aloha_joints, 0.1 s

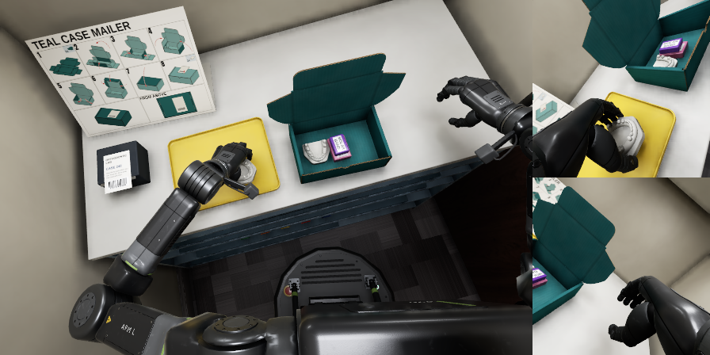R joints 13 27 2 124 39 -74 -2, 472 -233 1035, 35 14 -93, 86 34 37, 44, tips 15 17 124, 21 76 125, 4 77 126, -13 77 122, -28 79 110. L joints 13 61 -27 121 47 -60 22, 402 273 920, 0 0 -100, -93 36 0, 70, tips 16 -3 125, 21 -89 125, 3 -89 125, -13 -88 122, -26 -82 111. Torso joints 378. Base. Camera 105 139 1704, 33 8 -94, -4 -99 -10
[0.234, 1.058, -0.476, 2.106, 0.814, -1.047, 0.379, 0.73, 0.016, -0.003, 0.125, 0.021, -0.089, 0.125, 0.003, -0.089, 0.125, -0.013, -0.088, 0.122, -0.026, -0.082, 0.111, 0.232, 0.477, 0.028, 2.167, 0.689, -1.295, -0.033, 0.46, 0.015, 0.017, 0.124, 0.021, 0.076, 0.125, 0.004, 0.077, 0.126, -0.013, 0.077, 0.122, -0.028, 0.079, 0.110, 0.378, 0.000, 0.000, 0.000]

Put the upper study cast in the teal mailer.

[0.382, 0.956, -0.508, 2.172, 0.764, -1.265, 0.495, 0.58, 0.015, -0.016, 0.125, 0.021, -0.082, 0.126, 0.004, -0.085, 0.125, -0.013, -0.086, 0.122, -0.027, -0.086, 0.110, 0.232, 0.477, 0.029, 2.166, 0.690, -1.295, -0.034, 0.46, 0.015, 0.018, 0.124, 0.021, 0.076, 0.125, 0.004, 0.077, 0.125, -0.013, 0.077, 0.122, -0.028, 0.078, 0.110, 0.378, 0.000, 0.000, 0.000]
